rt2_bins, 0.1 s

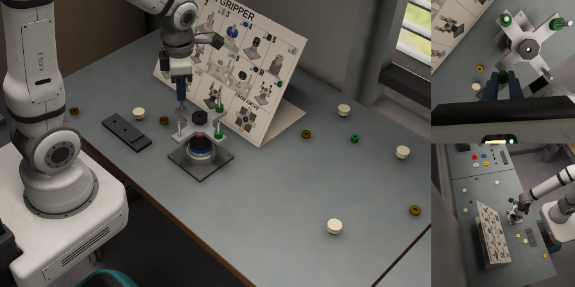R 397 -39 178, -1 0 -100, -63 -78 0, 17. Base. Camera -301 -833 1068, 50 49 -71, 70 -72 0

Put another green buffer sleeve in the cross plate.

0 128 128 118 128 128 128 228 128 128 128
